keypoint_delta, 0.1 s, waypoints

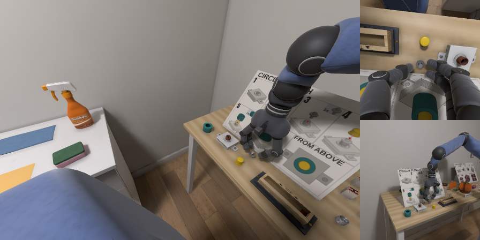R 292 414 329, 0 100 0, -53 0 85, 32, tips 0 -28 177, 15 26 178, -15 26 178. Base. Camera 1286, 0 63 78, 100 0 0

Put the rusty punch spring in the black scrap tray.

R459467545502499495496499502t500499500i500501500m500500500 B500500500
